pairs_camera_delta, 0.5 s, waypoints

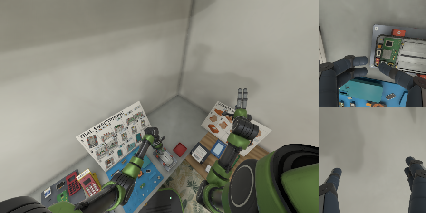R 470 -40 627, 34 -81 48, -33 -58 -74, 126, tips 0 -75 146, 12 74 147, -12 74 147. L -28 360 898, -9 60 79, 68 62 -39, 19, tips 0 19 131, 12 -17 131, -12 -17 130. Base. Camera 1706, 0 -68 -73

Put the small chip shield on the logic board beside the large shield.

R: position x=-1 y=+1 z=-2 rotation rx=+0.0 ry=+0.1 rz=-0.1 thumb thumb_x=+0 thumb_y=+0 thumb_z=+0 index index_x=+0 index_y=+0 index_z=+0 middle middle_x=+0 middle_y=+0 middle_z=+0 | L: position x=-190 y=+55 z=-41 rotation rx=-5.3 ry=-4.6 rz=-16.5 grip=-2 thumb thumb_x=+0 thumb_y=-2 thumb_z=-2 index index_x=+0 index_y=+0 index_z=+0 middle middle_x=+0 middle_y=+0 middle_z=+0 | base forward=+0 left=+0 turn_left=+0.0
